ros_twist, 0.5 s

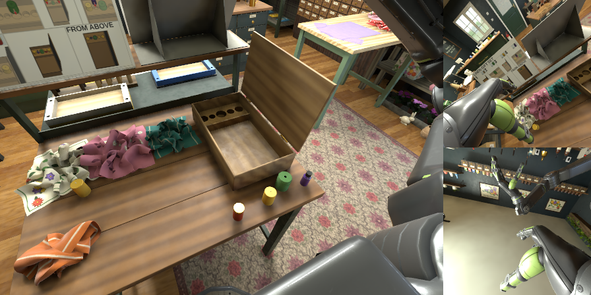R 458 -218 733, 42 20 88, -18 97 -14, 96, tips 15 -12 123, 23 106 124, 6 106 125, -10 40 67, -21 39 60. L 553 64 557, 0 0 -100, -100 0 0, 96, tips 15 12 123, 21 -106 124, 4 -106 125, -13 -107 122, -28 -104 102. Base. Head -25 48. Camera 96 -21 608, 60 -29 -74, -42 -91 1

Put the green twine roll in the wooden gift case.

right_twist: {linear: {x: 0.133, y: -0.071, z: -0.192}, angular: {x: 1.14, y: 1.90, z: 0.85}}
right_gripper: {position: 0.096}
right_thumb: {thumb_x: 0.000, thumb_y: 0.000, thumb_z: 0.000}
right_index: {index_x: 0.000, index_y: 0.000, index_z: 0.000}
right_middle: {middle_x: 0.000, middle_y: 0.000, middle_z: 0.000}
right_ring: {ring_x: 0.000, ring_y: 0.000, ring_z: 0.000}
right_little: {little_x: 0.000, little_y: 0.000, little_z: 0.000}
left_twist: {linear: {x: 0.000, y: 0.000, z: 0.000}, angular: {x: 0.00, y: 0.00, z: 0.00}}
left_gripper: {position: 0.096}
left_thumb: {thumb_x: 0.000, thumb_y: 0.000, thumb_z: 0.000}
left_index: {index_x: 0.000, index_y: 0.000, index_z: 0.000}
left_middle: {middle_x: 0.000, middle_y: 0.000, middle_z: 0.000}
left_ring: {ring_x: 0.000, ring_y: 0.000, ring_z: 0.000}
left_little: {little_x: 0.000, little_y: 0.000, little_z: 0.000}
cmd_vel: {linear: {x: 0.000, y: 0.000}, angular: {z: 0.000}}
head: {pan: 0.00, tilt: 0.00}
